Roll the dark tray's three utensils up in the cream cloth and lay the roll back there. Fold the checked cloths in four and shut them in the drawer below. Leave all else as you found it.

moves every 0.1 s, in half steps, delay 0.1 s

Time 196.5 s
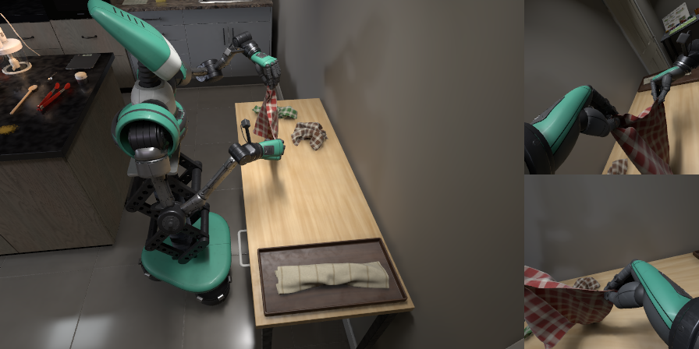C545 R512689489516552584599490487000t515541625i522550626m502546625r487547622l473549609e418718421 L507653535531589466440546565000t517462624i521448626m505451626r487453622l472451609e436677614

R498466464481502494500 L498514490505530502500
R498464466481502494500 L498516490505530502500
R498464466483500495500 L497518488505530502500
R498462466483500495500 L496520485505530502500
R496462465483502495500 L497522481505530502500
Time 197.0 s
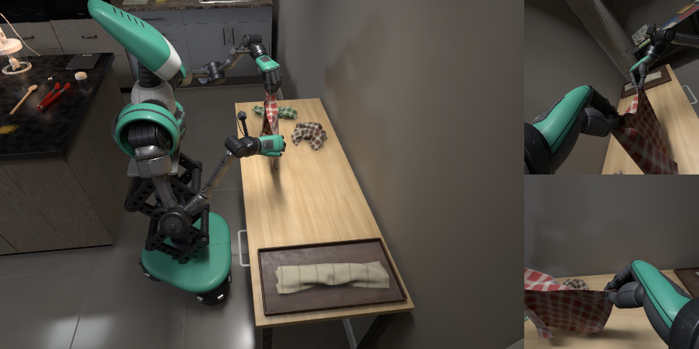C545 R511680480521564574598482488000t515541625i522550626m502546625r487547622l473549609e424713413 L506657532520591464459541581000t517461624i521448626m505451626r487453622l472451609e440678610

R496460465481502494500 L497522481505528502500
R496460465481502494500 L497522481505528502500
R495458467481502494500 L496524481505530502500
R495460467483502495500 L496524481505528502500
R496466474486500496500 L497520483505522502500
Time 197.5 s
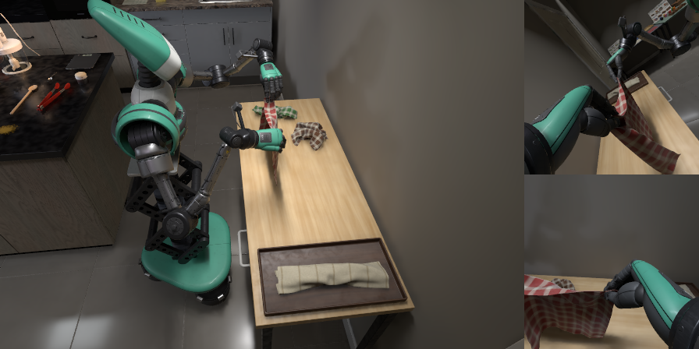C545 R511670471526574562596475489000t515541625i522550626m502546625r487547622l473549609e430706406 L505663527508593464481536591000t516461624i521448626m505451627r487453622l472451609e445679604

R497476481490500498500 L499514488504516502500
R498486490 L498506495
L498502499
L500500500500500500500
L500500500
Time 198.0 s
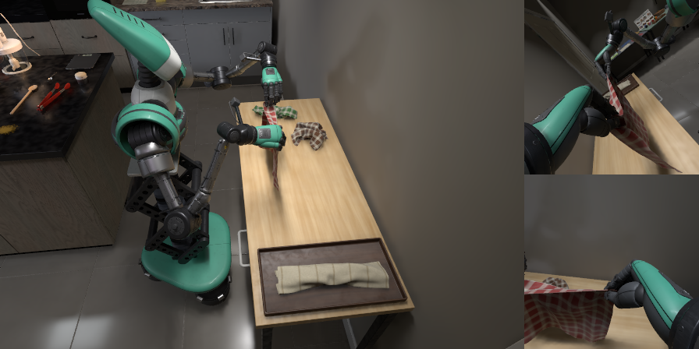C545 R510666467528577558596473491000t515542625i522550626m502546625r487547622l473549609e433701403 L504666525504594466489534593000t516461624i521448626m505451627r487453622l472451609e448680601

hold
hold
hold
hold
hold
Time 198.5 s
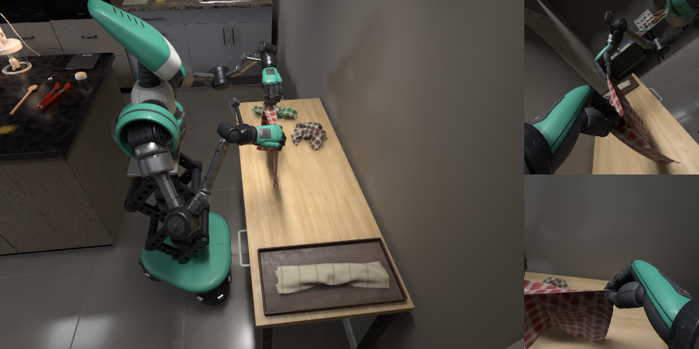C545 R510666467528577558596473491000t515542625i522550626m502546625r487547622l473549609e433702403 L504666525504594466489534593000t516461624i521448626m505451627r487453622l472451609e448680600

hold
hold
hold
hold
hold
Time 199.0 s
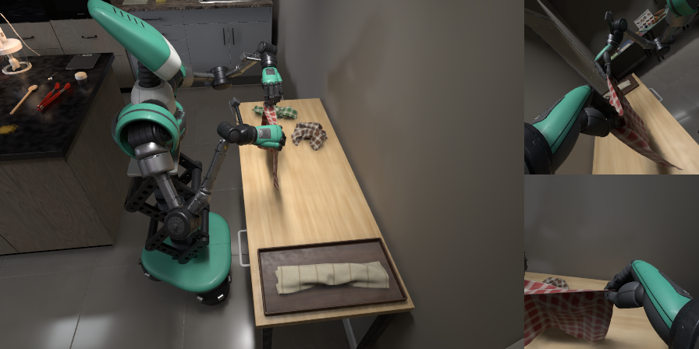C545 R510666467528577558596473491000t515542625i522550626m502546625r487547622l473549609e433702403 L504666525504594466489534593000t516461624i521448626m505451627r487453622l472451609e448680600

hold
hold
hold
hold
R500500500498500499500 L500500500504506500500
R500502500496500498500 L500500500507510499500
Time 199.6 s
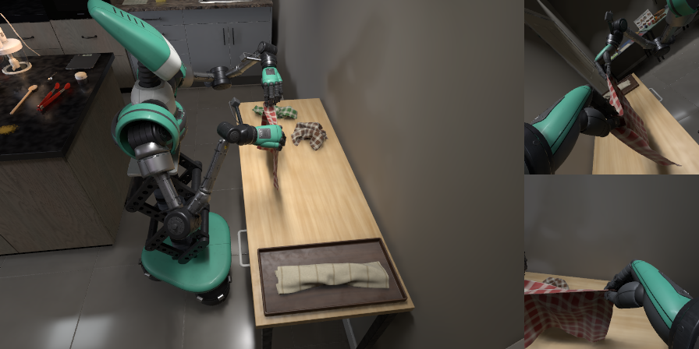C545 R510666467528577558596473491000t515542625i522550626m502546625r487547622l473549609e433702403 L504666525504594466489534593000t516461624i521448626m505451627r487453622l472451609e448680600

R500504500494500499500 L501504498509514500500
R502508501494500499500 L501508498511518500500
R502510501494500499500 L503510499513520499500
R502512501494500499500 L504512500514520498500
R504514500494500499500 L504514500514520498500
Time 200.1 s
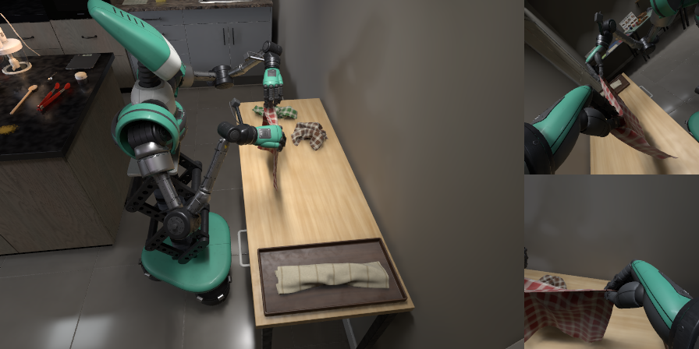C545 R511668467528579554595471492000t515542625i522550626m502546625r487547622l473549609e433701402 L504668525500596474502526596000t516461624i521448626m505451627r487453622l472451609e452676597

R506516501492500499500 L504516500513518499500
R511518500490500498500 L512518499516512498500
R518520504489500500500 L520520500516508498500
R531526505487500499500 L530524500517504497500
R541530505486500498500 L539530502519500497500
